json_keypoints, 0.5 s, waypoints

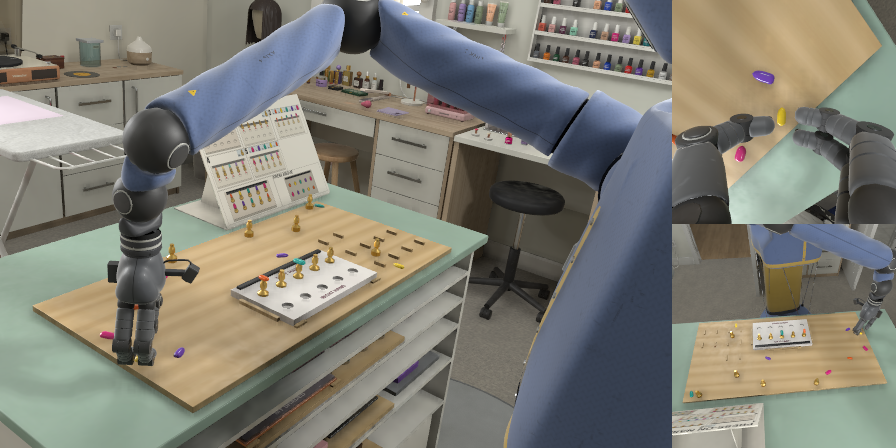R 735 183 834, 0 0 -100, -51 86 0, 22, tips 0 -23 159, 15 22 160, -15 22 160. Base. Camera 88 861 1443, 40 -83 -37, -88 -47 9
{"arm": {"points": [734.6, 183.5, 953.7, 745.4, 164.9, 833.8, 724.0, 201.3, 833.6], "thumb": [0.0, -22.9, 158.8], "index": [15.2, 21.8, 160.2], "middle": [-15.2, 21.9, 160.3]}, "base": [0.0, 0.0, 0.000]}

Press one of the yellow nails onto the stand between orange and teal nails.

{"arm": {"points": [733.9, 181.3, 952.5, 744.3, 163.4, 832.6, 723.7, 198.4, 832.5], "thumb": [0.0, -20.9, 158.8], "index": [15.2, 20.8, 160.2], "middle": [-15.2, 20.9, 160.3]}, "base": [0.1, -0.1, -0.001]}
